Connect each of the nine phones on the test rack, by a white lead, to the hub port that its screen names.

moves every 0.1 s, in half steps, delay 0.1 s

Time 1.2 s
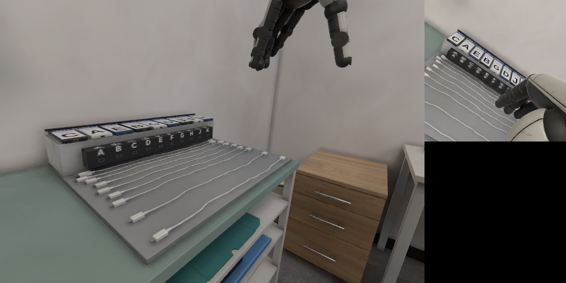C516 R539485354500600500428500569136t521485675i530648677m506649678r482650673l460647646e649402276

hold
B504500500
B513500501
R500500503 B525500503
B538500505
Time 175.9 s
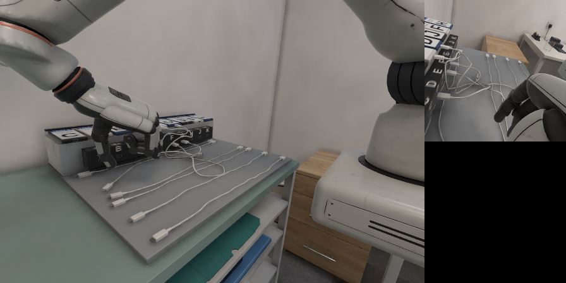C516 R459542368492595531587492549052t521516677i521617678m509562606r486557594l470555584e528435335

R580478559497490497500t500504499i500495497
R584484566497490497500t500504497i500495494
R587486572499490499500t500504495i500495491
R585486574500490497500t500504493i500496491
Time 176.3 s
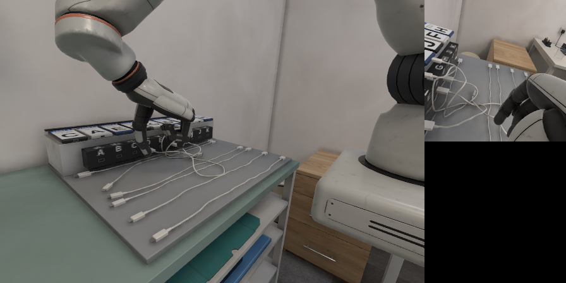C516 R476538382489595528582493556042t521522674i521609672m509562606r486557594l470555584e542420340

R581490578499490496500i501496491
R571496582499490496500t500499501i501496491
R556504592499490496500i502495491
R542510600500490497500t500503497i501495494
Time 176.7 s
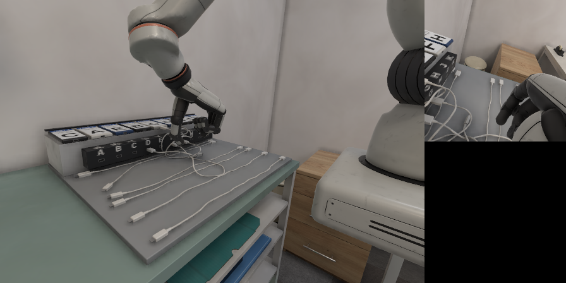C516 R490538397489596525578493563038t521523671i522603661m509562606r486557594l470555584e552414345

R532516604500490497500t501506488i501495497
R529518604499488499500i500496499
R528518608499488499500t501503490i501495500
R526518607500490497500t501504493i501495500
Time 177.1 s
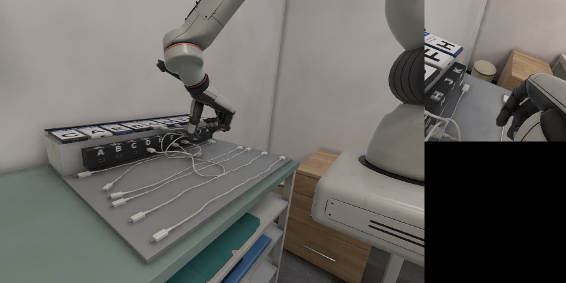C516 R498542422488597521571494570029t522529659i524597656m509562606r486557594l470555584e556413355

R522524600501490499500t501504495i501495500
R518530587501490499500t501504497i501495500
R511528561501492499500t500503499i500495500
R505522534t500503500i500495500
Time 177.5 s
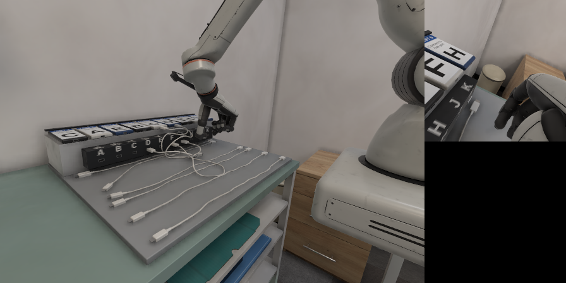C516 R502548440488597519565494576021t523534654i525591657m509562606r486557594l470555584e555416364

R502512514503498500500t501506500i500495500
R501504504t501506500i500495500
R501498501t501506500i501495500
Rt501504500i501495500
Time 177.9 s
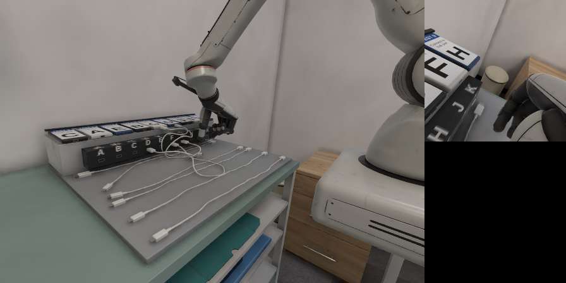C516 R502550442488597519564493576013t524540654i525586657m509562606r486557594l470555584e554417365

Rt500504500i501495500
Rt500504500i500495500
Rt500504500i500495500
Rt500505500i500495500
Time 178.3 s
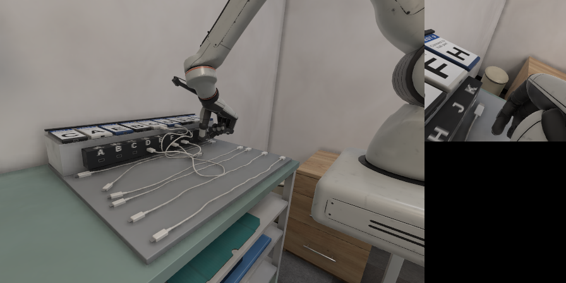C516 R502550442488597520565493576004t524545655i526580657m509562606r486557594l470555584e554417365

Rt500505500i501494500
Rt500505500
Rt500505500
Rt500505500
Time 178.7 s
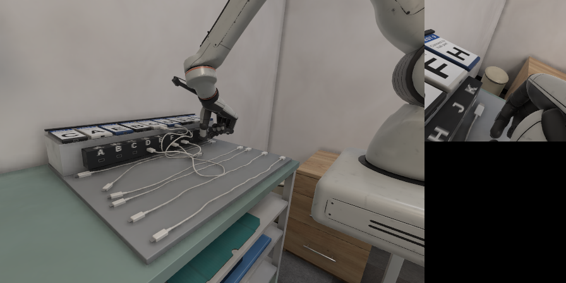C516 R502550442488597520565493576000t524551655i527574657m509562606r486557594l470555584e554417365

Rt500505500
Rt500505500
Rt500505500
Rt500500499i500499499
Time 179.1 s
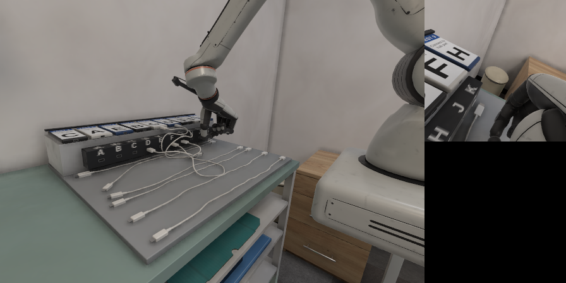C516 R502550442488597520565493576000t524556655i527575658m509562606r486557594l470555584e554417365

Rt500502498i500497498m500500498r500500498l500500499
Rm500500496r500500496l500501497
Rm500499495r500500496l501500496
Rm500500495r500500496l501501496
Rm500500496r500501497l500501497
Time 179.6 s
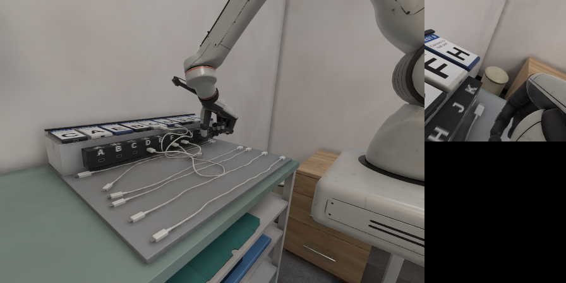C516 R502550442488597520565493576000t524556654i527574657m509561601r486557589l470556580e554417365

Rm500501497r499501497l500501498
Rm500500498
hold
Rm500500499
R493502510r500501499
R482506519
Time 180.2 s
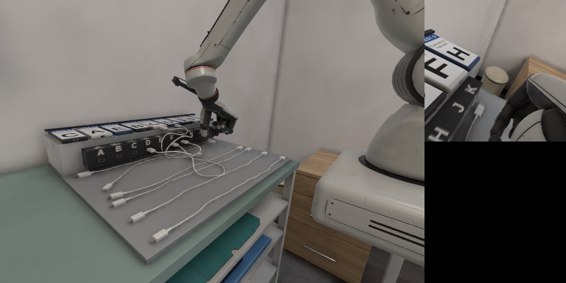C516 R501550442488597520565493576000t524556654i527574657m509562597r486558587l470557578e553417366

R469512529
R462518536
R469526529
R484532518i500499499
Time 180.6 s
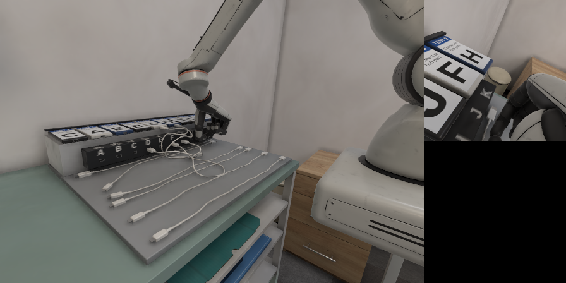C516 R494554449488597519565493576000t524556654i527574657m509562597r486559586l470557578e547423371

R496530507
R503522500t500501499
R511512495
R522504491
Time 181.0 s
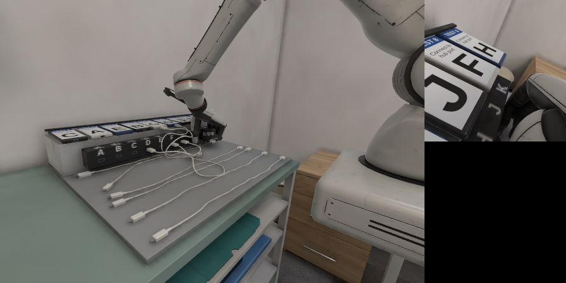C516 R493560450488597520565493576000t524556654i527574656m509562597r486559586l470557578e545426372

R530500485t501507497i502492496
R536498483t501514494i503486492m500500499r500500499l500500499
R540500482t502518491i504483489m500501496r500501497l500501497
R539498483i503483489m500500496r500501496l501501497
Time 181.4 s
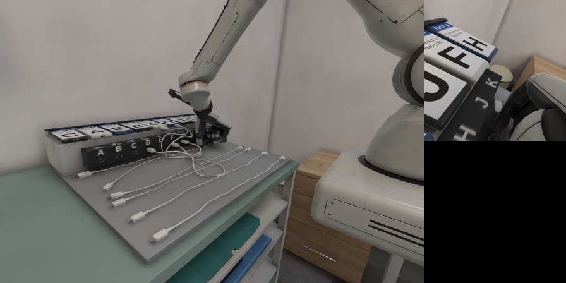C516 R499560447488597520565493576000t525558653i527572656m509562596r486559586l469557578e548423371

R539498486m500500496r500501496l501501497
R541498489m500501496r500501497l500501497
R540500490r500501497
R537498490r499502498l500501498
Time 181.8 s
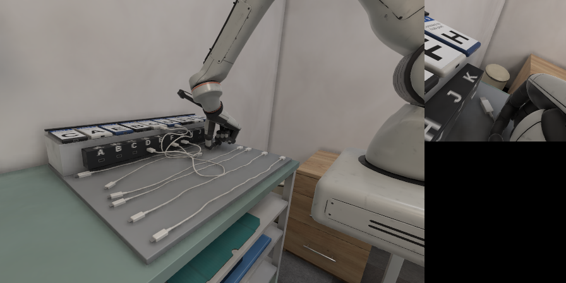C516 R508560444487597520565493576000t524558653i527572656m510563591r486560581l469559574e552419369

R534496493m500500499
R527492494
R516480496
R504466499r500500499
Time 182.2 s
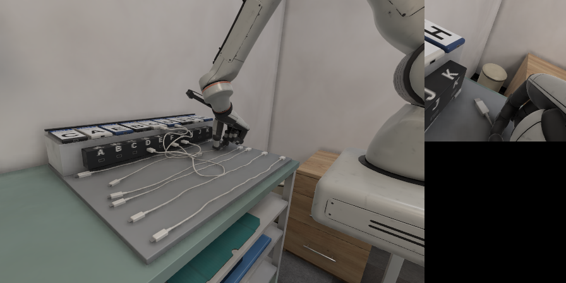C516 R514559443487597520564493576000t524558653i527572656m510564589r485561580l469559572e556416368

R500460500
R501466499
R501478499i503484490
hold
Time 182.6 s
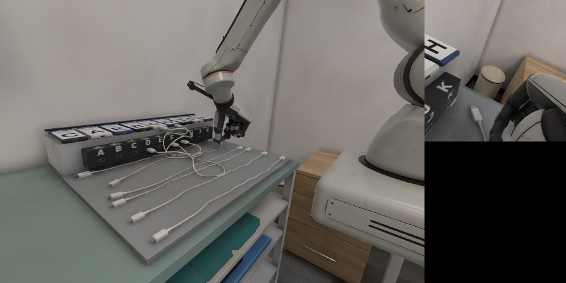C516 R514552443488597520565493576000t524558653i527572656m510564589r486561579l469559572e559414365

Rt502515492i503486490m500501498r500501499l500501499
Rt502510495i502490494m500501496r500501497l500501497
R503498500t501507496i502493495m500501497l500501498
R504490496500494500500t501502498i501498497m500499502r500499501l500499501
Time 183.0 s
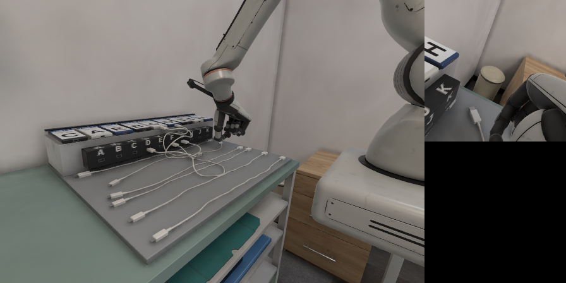C516 R514551443488597520565493576000t524558653i527573656m510565586r486562578l468560570e560413365

R506478489500488500500t500494500i499507500m500496510r500498506l501497508
R508460479500480497500t500488501i498514501m499498516r500496511l501496509
R508448471499472496500t500488502i499514502m499500512l502497512
R499452458499466496500t500493501i499508501m499500509r500499505l501498508
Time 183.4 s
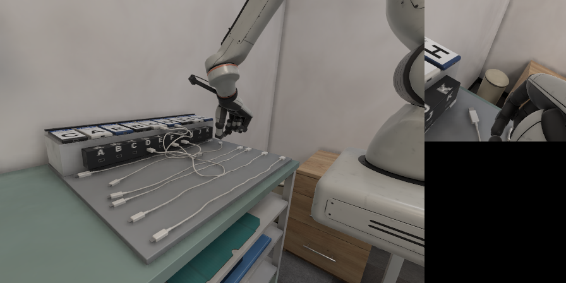C516 R515545439487597518555492583000t524550653i526583656m509561599r486558585l469557578e568408359

R488466446499464496500m500500503r500500503l501499505
R472480435499464496500t500501501m500500503r500500503
R464488429499464496500r500500503
R460494428499464496500r500500503
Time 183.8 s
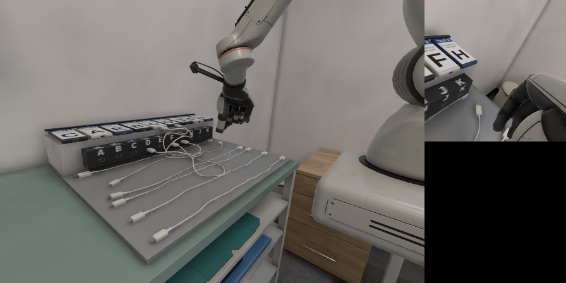C516 R511539429486598515534491594007t524546654i526587657m509562604r486558590l469555584e575405352

R460494428499464496500t500501500m500500501r500500503
R457492428499464496500t500501500
R457494428497464497500
R457494428497462497500t500501500
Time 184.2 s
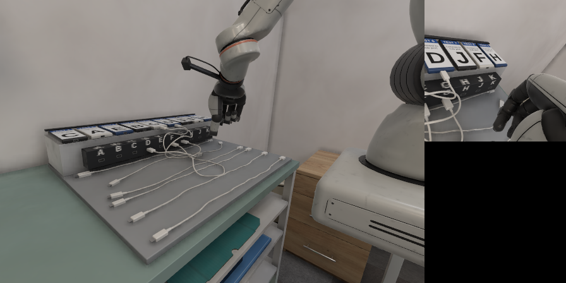C516 R501537411487598511503489599006t524547655i526587657m509562605r486557593l469555585e580403346

R456496429499462496500
R451500436499464496500
R442506444499464496500
R435512451500462497500
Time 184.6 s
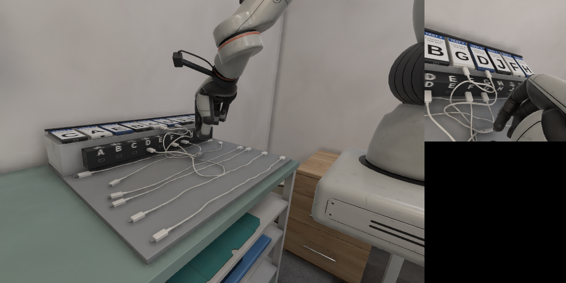C516 R490537396488599508476489596006t524548655i526587657m509562605r486557594l469555585e579403344

R431516455500462497500t500501500
R429516457500464497500
R428516458501464499500
R428518458501464499500
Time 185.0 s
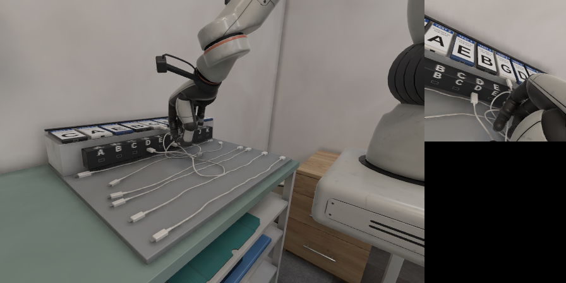C516 R475541386490599507450489586005t525548655i526587657m509562605r486557594l469555585e570405344

R428518458501462499500
R431516458503462500500
R432516460503464500500
R436522467503466500500
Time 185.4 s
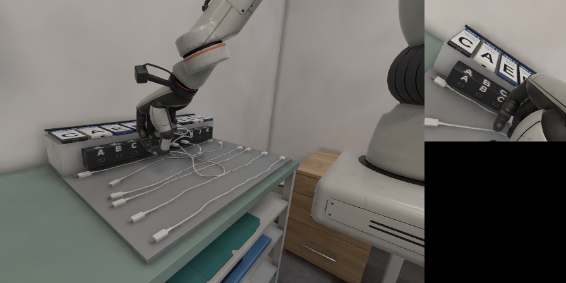C516 R461544378491599507430489570005t525549655i526587657m509562605r486557594l469555585e563408345

R446528474501468501500
R464526485500474503500
R479518495500484503500
R492508500500492503500
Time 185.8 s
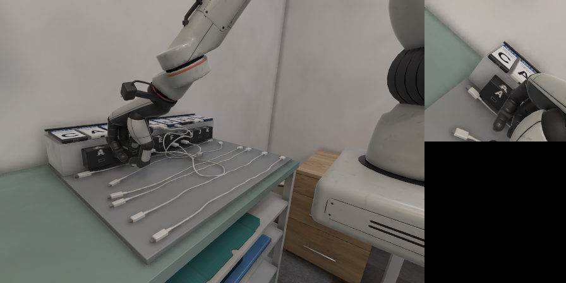C516 R449551372491599507414489550005t525549655i526587657m509562605r486557594l469555585e553413346

hold
hold
hold
R497508494
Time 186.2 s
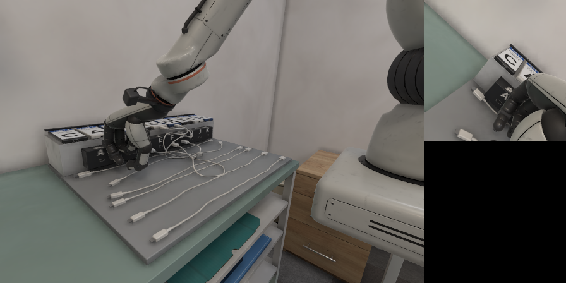C516 R448552372490599507413488548005t525549655i526587657m509562605r486557594l469555585e552413346

R493520487
R492530483
R493532484
R496528490
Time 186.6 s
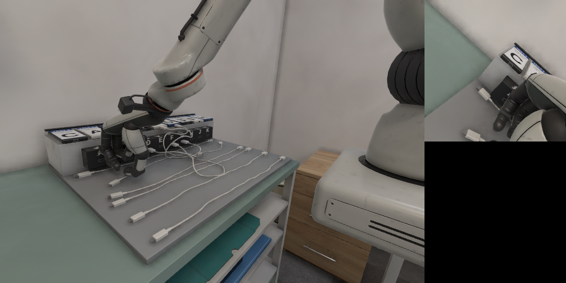C516 R447557369490599507413488548005t525549655i526587657m509562605r486557594l469555585e547417346

R500522497
R503516500
R503518500
hold
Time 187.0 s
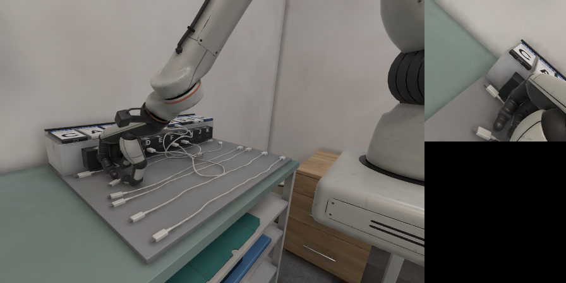C516 R446560368490599507413488548004t524550653i526588657m509562605r486557594l469555585e545418346

R501516501t501500501i500498499m500500499r500500499l501500499
Rt502507498i501491495m500500496r500500496l501501497
Rt502514495i502485492m500499495l501501496
Rt503515495i503485492m500500495r500500496l501501496
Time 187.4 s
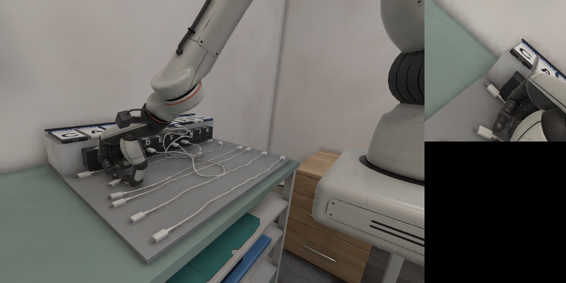C516 R446561368490599506413488548000t524554650i527580652m509562602r486557590l470556582e545418346

Rt502512497i502490496m500500495r500500496l501501496
Rt502512497i501492498m500500496r500500496
Ri501491497m500500496r500501496l500501497
Rt502513496i501490496m500500496r500501496l500501497
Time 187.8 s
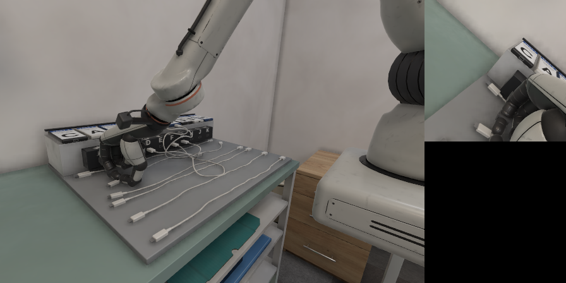C516 R446561368490599506413488548000t524556651i527576652m509561596r486558586l470557578e545418346

Rt503514495i502489495m500500496r500501496l500501497
Rm500500496r499501496l500501497
Rt503515494i502488494m500501496r499501497l500501497
Rr499501497
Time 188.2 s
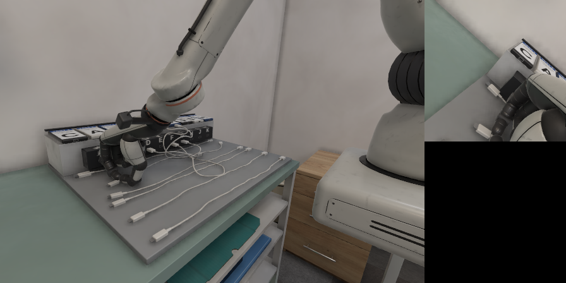C516 R446561368490599506413488548000t524556651i527575653m509562592r486559582l469558574e545418346

R498510504m500502498r500502498
R498502504
R500492503
R501482501t503516493i503487493
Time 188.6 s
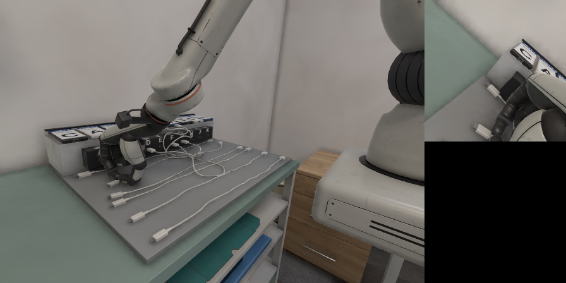C516 R446560368490599507413488548000t524557652i527575654m509564589r486560580l469559573e546418346

R503472500t503515494i503488494r499501499l500501499
R507464499t503511496i502491496m500501499
R507462499t502507498i501494498m500501498r499502498
R506476497t500507497i498493497m500500499r500501499
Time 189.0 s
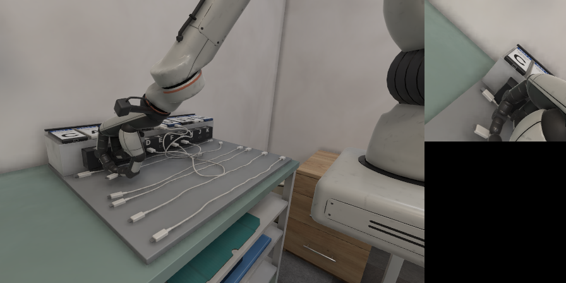C516 R446554368490599507413488548000t525558654i529576655m509564589r485561579l468560572e549416345

Rt501509496i500491496
Ri501492496m500500501
R501498501t502508496m500500501
Rr500500501
R503496500500504500500
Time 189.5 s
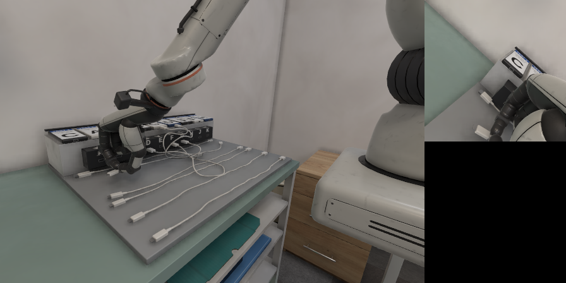C516 R447553367490599507413488548000t524558654i527575656m509564588r486562578l468560571e551414345

R503494500501510501500
R503492500501518501500
R504490499501524499500t502509495i501491495
R506486500501530499500
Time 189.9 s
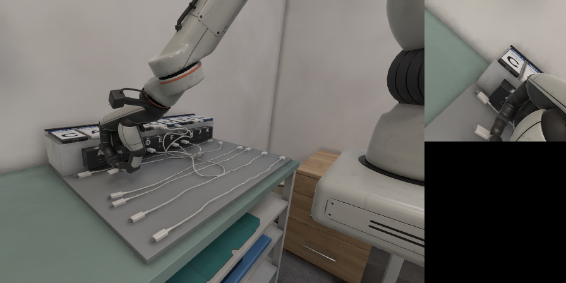C516 R447552368490599508417487555000t524558654i527575656m509564589r486561579l468560572e551414344

R508486500501534499500t502511494i501490494l501499501
R508486500501536499500t503513493i503488493
R507486502501538499500t503515492i503486492
R507486504501538499500t503517491i503484491
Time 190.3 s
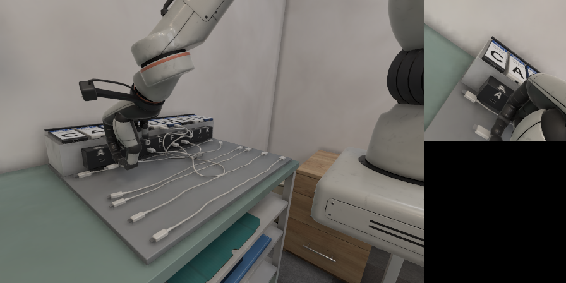C516 R448549368492599510433487573000t523558654i527575656m509564589r486561580l469559572e550415340

R507488507503536497500t503519489i502483489
R505488511503536497500i502482489
R504490513501536499500
R504490516500536497500t504519489i504482489
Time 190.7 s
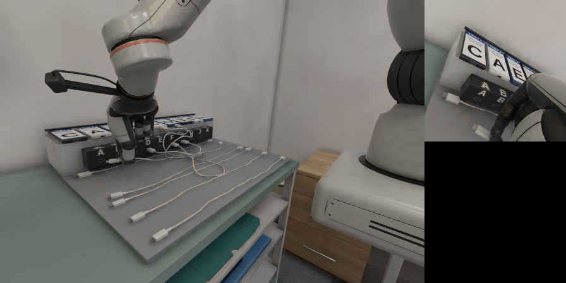C516 R449546370497599513459487590000t524558655i527575656m509564589r486561580l469559572e546418337

R504490516500538497500
R504490516501538499500
R505490514501536499500
R504488516501536499500
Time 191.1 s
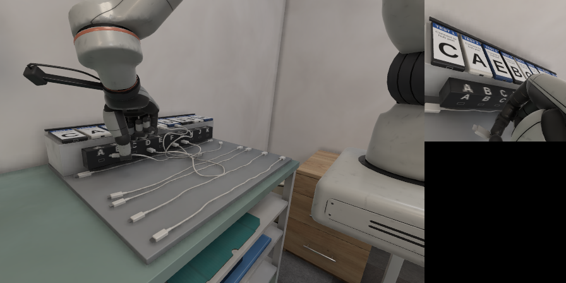C516 R450544373501599513486487598000t523558655i526575657m509564589r486561580l469559572e540422337

R504490519501536499500
R505490517500536497500
R504490516499536499500
R504490516500536500500
